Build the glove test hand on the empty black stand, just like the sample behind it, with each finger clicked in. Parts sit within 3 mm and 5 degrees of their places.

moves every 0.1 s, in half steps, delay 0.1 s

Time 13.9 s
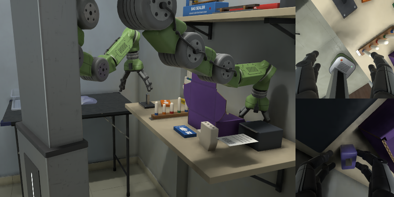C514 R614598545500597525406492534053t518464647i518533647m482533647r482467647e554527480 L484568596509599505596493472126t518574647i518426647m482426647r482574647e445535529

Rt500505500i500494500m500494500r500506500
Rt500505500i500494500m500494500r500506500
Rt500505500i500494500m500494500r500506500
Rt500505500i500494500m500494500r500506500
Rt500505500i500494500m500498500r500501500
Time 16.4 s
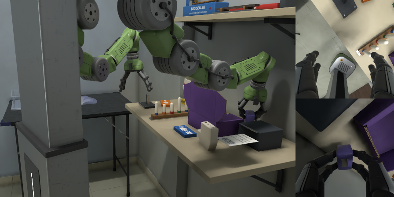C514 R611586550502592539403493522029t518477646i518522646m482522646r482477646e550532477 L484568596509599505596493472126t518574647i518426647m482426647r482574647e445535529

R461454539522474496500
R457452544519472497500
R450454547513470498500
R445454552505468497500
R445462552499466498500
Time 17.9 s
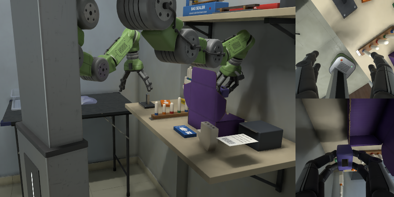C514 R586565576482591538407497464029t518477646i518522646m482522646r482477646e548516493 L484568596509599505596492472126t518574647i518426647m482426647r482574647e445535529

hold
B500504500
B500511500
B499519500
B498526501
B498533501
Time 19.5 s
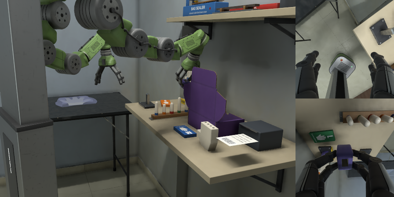C514 R545565621481590538407497463029t518477646i518522646m482522646r482477646e507516538 L442568640509599505596492473126t518574647i518426647m482426647r482574647e404535573

B497558501
B497554501
B498549502
B498545501
B498540501
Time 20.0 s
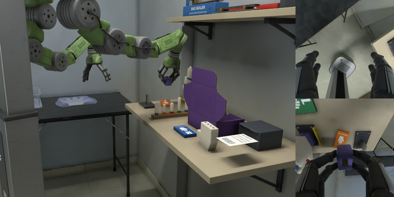C514 R523565646481591538407497462029t518477646i518522646m482522646r482477646e486516562 L420568664509599505596492474126t518574647i518426647m482426647r482574647e383535596

B498534501
B499526501
B499519500
B500512500
hold
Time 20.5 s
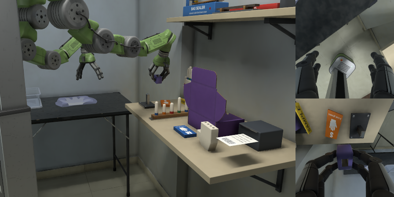C514 R511565659481591538408497462029t518477646i518522646m482522646r482477646e475516574 L408568677509599505596492474126t518574647i518426647m482426647r482574647e371535609

hold
hold
hold
hold
hold
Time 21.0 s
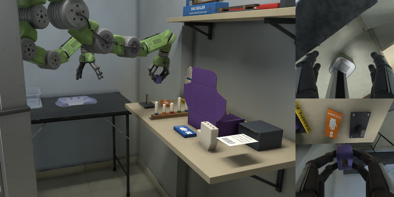C514 R512565659481590538408496462029t518477646i518522646m482522646r482477646e474516575 L408568677509599505596493474126t518574647i518426647m482426647r482574647e371535610

R488504488497500499500
R478514477492500497500
R466524468487500497500
R461526461485500496500
R458528460482500495500
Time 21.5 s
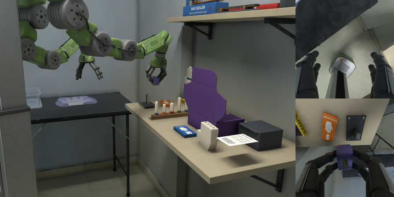C514 R507568655482593533407496462029t518477646i518522646m482522646r482477646e470521574 L408568677509599505596492474126t518574647i518426647m482426647r482574647e371535610

R460526464483498497500
R469522473487498497500
R480516483493500499500
R490508489
R497502495
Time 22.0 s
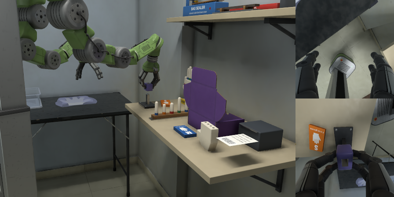C514 R498575647485597521407494463029t518477646i518522646m482522646r482477646e464528571 L408568677509599505596492474126t518574647i518426647m482426647r482574647e371535610

hold
hold
hold
Ri500449466m500450468
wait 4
R500498496
hold
hold
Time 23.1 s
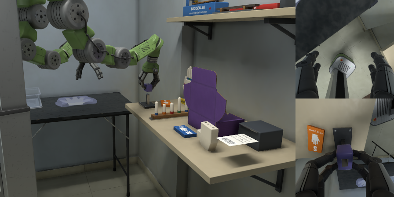C514 R498576647485597521407494463029t518477646i518522646m482522646r482477646e464528571 L408568677509599505596492474126t518574647i518426647m482426647r482574647e371535610

hold
R500510496
R502524495
R503526496
R501520497
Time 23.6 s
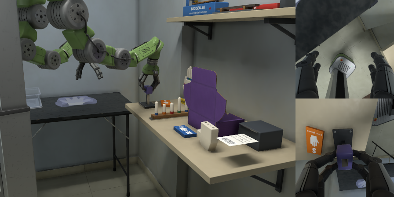C514 R498579647485597521407494463029t518477646i518522646m482522646r482477646e464529571 L408568677509599505596492474126t518574647i518426647m482426647r482574647e371535610

hold
R499506494497500499500
hold
hold
hold
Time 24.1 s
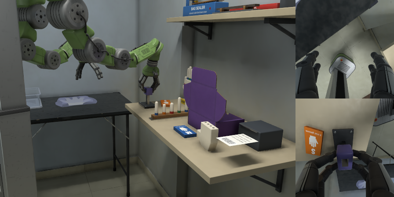C514 R498581647485597521407494463029t518477646i518522646m482522646r482478646e464529571 L408568677509599505596492474126t518574647i518426647m482426647r482574647e371535610

R501492493
R501482493
R500484496500500500500
hold
hold
R496498497
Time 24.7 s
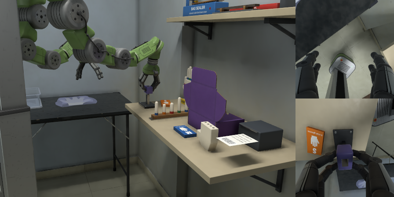C514 R498578647485597520407494463029t518477646i518522646m482522646r482478646e464529571 L408568677509599505596493474126t518574647i518426647m482426647r482574647e371535610

R498506496
R498512496
R500514496
R500514496
R500510496
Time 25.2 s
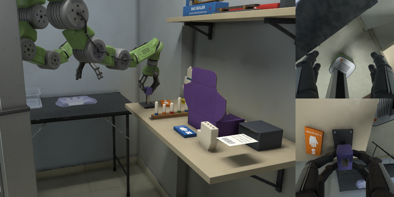C514 R498580647485597521407494463029t518477646i518522646m482522646r482478646e463529571 L408568677509599505596492474126t518574647i518426647m482426647r482574647e371535610

hold
hold
hold
hold
R501520493
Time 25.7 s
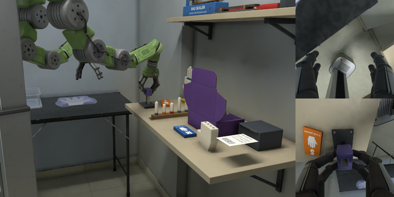C514 R498582647485597521407493463029t518477646i518522646m482522646r482478646e463530571 L408568677509599505596492474126t518574647i518426647m482426647r482574647e371535610

R501540493
R501550493
R503550492
R503542492
R503530492
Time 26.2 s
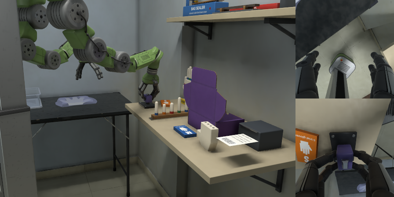C514 R498593647485597521407493463029t518477646i518522646m482522646r482478646e463532570 L408568677509599505596492474126t518574647i518426647m482426647r482574647e371535610

R501516493
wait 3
R501502493t500528487i500458477m500459479r500541478
Rt500510497i500484495m500484496r500516495
Rt500499500i500500501m500500501r500500501
Rt500499500i500501500m500501500r500499500
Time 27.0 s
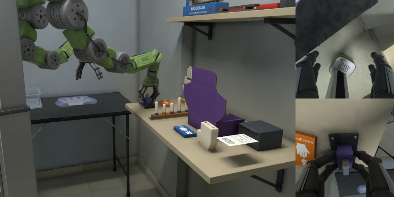C514 R498595647485597521407494463029t518477646i518523646m482523646r482477646e463533570 L408568677509599505596492474126t518574647i518426647m482426647r482574647e371535610

Rt500499500i500501500m500501500r500499500
Rt500498499i500501499m500501499r500499499
Rt500495500i500506500m500506500r500494500
R500494496t500491500i500509499m500509499r500491499
R500476496t500494501i500508500m500507500r500493500
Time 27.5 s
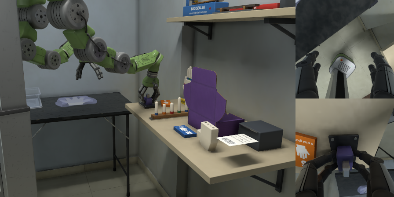C514 R498596647485597520407493463037t518473646i518526647m482526647r482474647e463533570 L408568677509599505596492474126t518574647i518426647m482426647r482574647e371535610

R501460493t500497501i500504500
R508452480m500501500r500499500
R516454461
R523454438
R526456421
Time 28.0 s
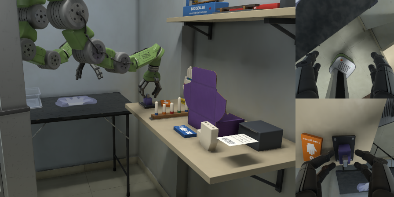C514 R500586642485597521407494463050t518467647i518533647m482533647r482467646e463533567 L408568677509599505596492474126t518574647i518426647m482426647r482574647e371535610

R527460409
R527466402
R527472400504500503500
R526478398512502505500
R525482396516504505500e498522432
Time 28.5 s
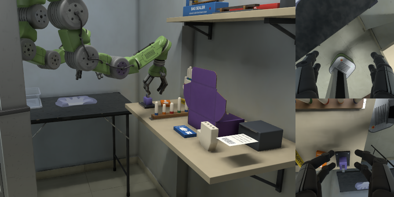C514 R507576618485596523407494463050t518467647i518533647m482533647r482467646e463537553 L408568677509599505596492474126t518574647i518426647m482426647r482574647e371535610

R527484396517504507500e497520435
R527488396517502507500
R527490396517502507500
R528490397516504505500
R528490397515504504500
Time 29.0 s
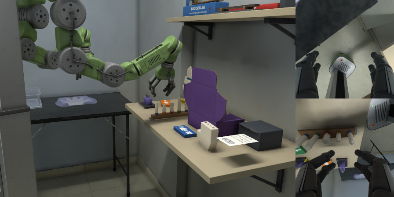C514 R515572590481590539406495465050t518467647i518533647m482533647r482467646e461541534 L408568677509599505596492474126t518574647i518426647m482426647r482574647e371535610

R528494397513504503500
R528494399508504503500
R531494400505502502500
R531496400502502499500
R532496402499504498500
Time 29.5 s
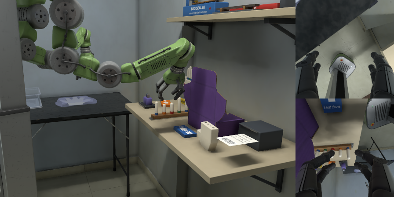C514 R523570563481585550405497468050t518467647i518533647m482533647r482467646e462539522 L408568677509599505596492474126t518574647i518426647m482426647r482574647e371535610

R533496404496504497500
R535496403494504496500
R536496405491504495500
R537498404488504495500
R540498405488502493500
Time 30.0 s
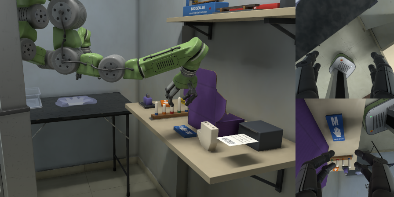C514 R533569536485586548404498472050t518467647i518533647m482533647r482467646e467531513 L408568677509599505596492474126t518574647i518426647m482426647r482574647e371535610

R542498408490502494500
R544498409491502495500
R549500409
R552500412
R555500422
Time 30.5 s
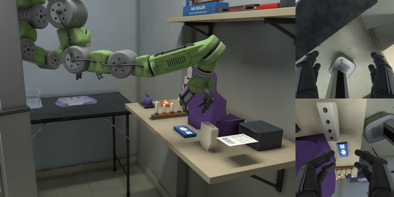C514 R545569509488590542404500473050t518467647i518533647m482533647r482467646e479526503 L408568677509599505596492474126t518574647i518426647m482426647r482574647e371535610

R554502433
R541506456
R527508478
R513504494
hold
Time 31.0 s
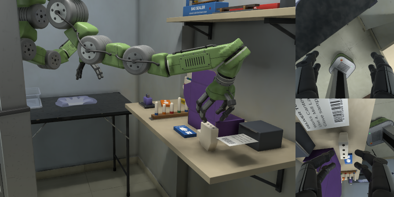C514 R558571494488590542404499473050t518467647i518533647m482533647r482467646e493522493 L408568677509599505596493474126t518574647i518426647m482426647r482574647e371535610

hold
hold
hold
hold
hold
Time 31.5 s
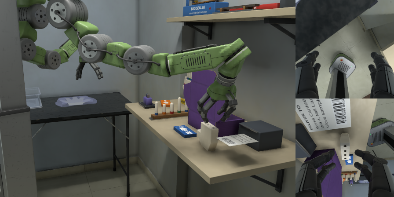C514 R558571494489591541404500474050t518467647i518533647m482533647r482467646e493522493 L408568677509599505596493474126t518574647i518426647m482426647r482574647e371535610

hold
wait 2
R496498502
R495498503
hold
hold
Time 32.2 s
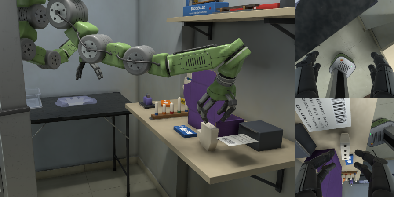C514 R558572494489591541404500474050t518467647i518533647m482533647r482467646e493522493 L408568677509599505596493474126t518574647i518426647m482426647r482574647e371535610

R496496502
hold
R494504505t500501500
R490520516t500507498i500490498m500490498r500510498
R489534523500502500500t500502500i500498500m500498500r500501500
R491544518t500505499i500493499m500493499r500507499
R494546510t500499501i500501501m500502501r500499501
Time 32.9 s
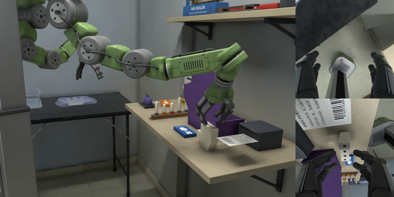C514 R557576497489591541403500474040t518472646i518528646m482528646r482472645e491526495 L408568677509599505596493474126t518574647i518426647m482426647r482574647e371535610

R495542504
R497530499499500498500i500502501m500502501r500498501
R497512499
R496502500
hold
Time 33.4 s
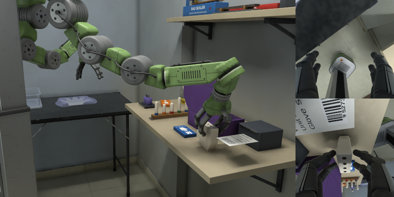C514 R557586498489591541403500474042t518471647i518529647m482529647r482471647e490531496 L408568677509599505596493474126t518574647i518426647m482426647r482574647e371535610

hold
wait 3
R498496501t500505500i500495500m500495500r500505500
R500494500
R497496499t500505500i500495500m500495500r500505500
Rt500505500i500495500m500495500r500505500
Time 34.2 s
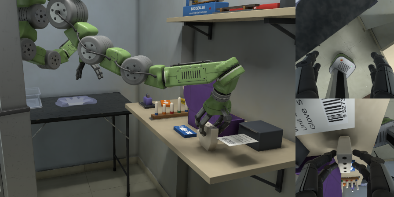C514 R557585498489591541403500474036t518474647i518526647m482526647r482474647e490531496 L408568677509599505596493474126t518574647i518426647m482426647r482574647e371535610

Rt500505500i500495500m500495500r500505500
R498498501t500505500i500495500m500495500r500505500
Rt500501500i500499500m500494500r500502500
Rt500514495i500479492m500479492r500520493
Rt500528486i500460478m500461478r500538479
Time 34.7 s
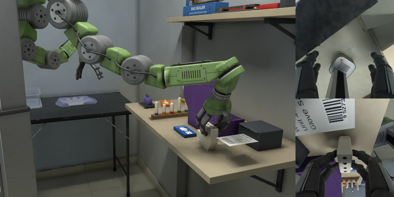C514 R557585498489591541403500474027t518479647i518522647m482521647r482478647e490531496 L408568677509599505596493474126t518574647i518426647m482426647r482574647e371535610

Rt500538477i500449464m500450464r500550464
Ri500451465m500452465r500549465
Ri500451466m500452466r500548466
Rt500535479r500548467
R496494500
R494480501
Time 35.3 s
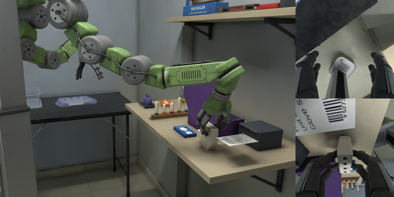C514 R557586498489591541403500474023t518481646i518520646m482520646r482481646e490531496 L408568677509599505596493474126t518574647i518426647m482426647r482574647e371535610

R490464503
R480460514
R468460529
R456458551
R448456570501498502500
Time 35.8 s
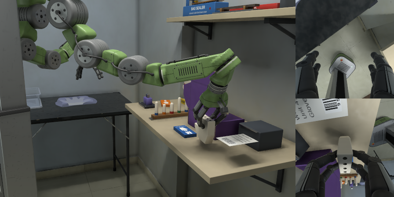C514 R553578501490591540403501475023t518481646i518520646m482520646r482481646e486531498 L408568677509599505596493474126t518574647i518426647m482426647r482574647e371535610

R448460586
R452462593501498502500
R456466595503496501500
R456470595
R456474597501496502500
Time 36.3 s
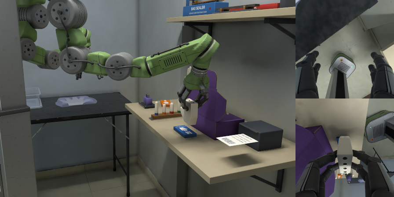C514 R541568524490591540404501473023t518481646i518520646m482520646r482481646e473529510 L408568677509599505596493474126t518574647i518426647m482426647r482574647e371535610

R457476599
R458478601
R458480601503498501500
R460482600503496501500
R459484598
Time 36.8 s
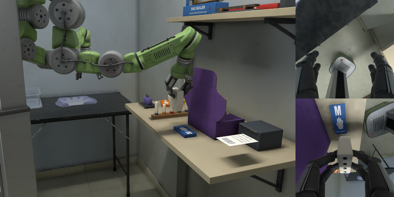C514 R530562551488591540404500471023t518481646i518520646m482520646r482481646e464529520 L408568677509599505596493474126t518574647i518426647m482426647r482574647e371535610

R459484598501498502500
R459486598501498502500
R457488599
R456488597502498499500
R458490596502496499500
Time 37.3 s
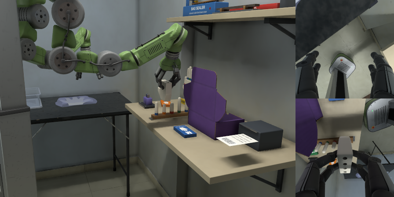C514 R519559579487591539405500469023t518481646i518520646m482520646r482481646e459529529 L408568677509599505596493474126t518574647i518426647m482426647r482574647e371535610

R458492596
R456494597
R456494597502498499500
R456496595
R453500594503498501500
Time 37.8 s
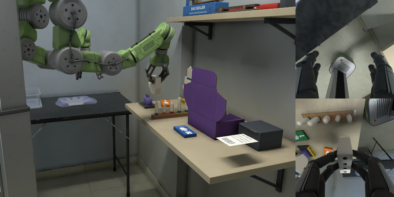C514 R507558607486591539406500467023t518481646i518520646m482520646r482481646e458530540 L408568677509599505596493474126t518574647i518426647m482426647r482574647e371535610

R450504594503498501500
R451506591502498499500
R449510583502498499500
R451514573502498499500
R461516553
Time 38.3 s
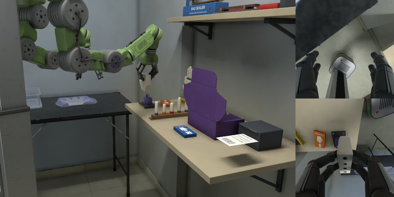C514 R494560633485591539406500465023t518481646i518520646m482520646r482481646e456530553 L408568677509599505596493474126t518574647i518426647m482426647r482574647e371535610

R473514531
R488508512
R497502499501498502500
R500496496
Re494466492
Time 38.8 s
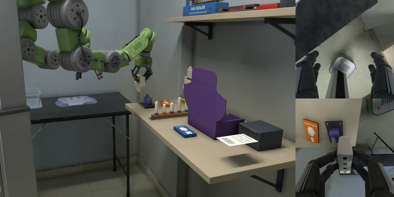C514 R488564642485591539407500464023t518481646i518520646m482520646r482481646e455531557 L408568677509599505596492474126t518574647i518426647m482426647r482574647e371535610

hold
Re494472492
hold
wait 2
R500498496
R502498495
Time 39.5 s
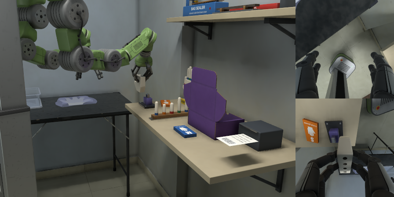C514 R488563641484591539407500464023t518481646i518520646m482520646r482481646e455529557 L408568677509599505596492474126t518574647i518426647m482426647r482574647e371535610

R502498495
hold
hold
R514498502
R531500509
R540500514500498500500
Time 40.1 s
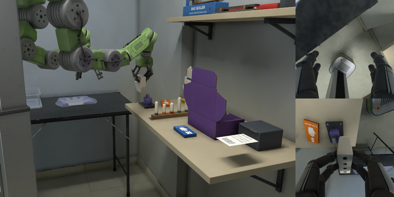C514 R490564641484591539407500464023t518481646i518520646m482520646r482481646e456529557 L408568677509599505596492474126t518574647i518426647m482426647r482574647e371535610

R540502514
R529508510
R518516505
R506520499
R501516497
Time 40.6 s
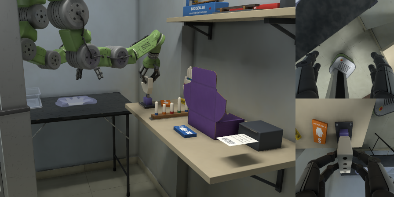C514 R499567645484591538407499462023t518481646i518520646m482520646r482481646e462526562 L408568677509599505596493474126t518574647i518426647m482426647r482574647e371535610

R498510496
R500504496500500500500
hold
hold
hold
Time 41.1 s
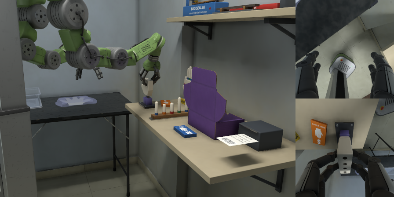C514 R499569646483591539407499462023t518481646i518520646m482520646r482481645e462528562 L408568677509599505596492474126t518574647i518426647m482426647r482574647e371535610

hold
R500504496
R500512496
R500516496
R500514496
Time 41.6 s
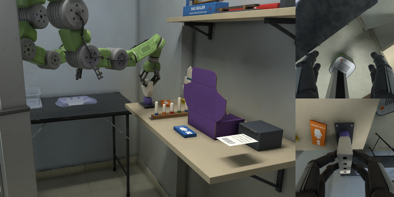C514 R499571646483590539407499463023t518481646i518520646m482520646r482481645e462528561 L408568677509599505596492474126t518574647i518426647m482426647r482574647e371535610

R500508496
hold
hold
Rt500519492i500471487m500471487r500527488
Rt500501500i500499500m500499500r500501500
Rt500499500i500501500m500501500r500499500
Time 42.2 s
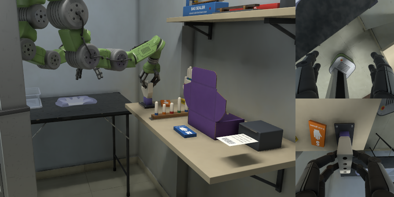C514 R499573646484590539407499463024t518481646i518521646m482520646r482480646e461529561 L408568677509599505596492474126t518574647i518426647m482426647r482574647e371535610

R502500495t500499500i500501500m500501500r500499500
Rt500498500i500501500m500501500r500499500
R500500496t500498500i500501500m500501500r500498500
Rt500492500i500507500m500507500r500492500
R499494498t500493500m500508499
R498476496m500506499
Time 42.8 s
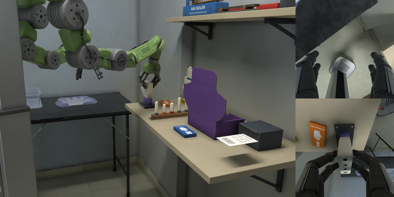C514 R499573645484591539407499463032t518476646i518525647m482524647r482476646e461529561 L408568677509599505596492474126t518574647i518426647m482426647r482574647e371535610

R498458496500504500500i500502500m500502500
R502454486500514500500
R504458476500526500500
R510466466500534500500
R515474459500536500500
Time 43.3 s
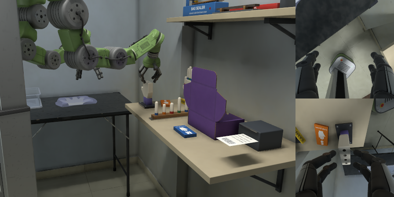C514 R500564643488591540404500473043t518471646i518530647m482530647r482471646e460527559 L408568677509599505596492474126t518574647i518426647m482426647r482574647e371535610

R519484453500534500500
R521490452500534500500
R523496451500536500500
R524500450500536500500
R528504448500536500500
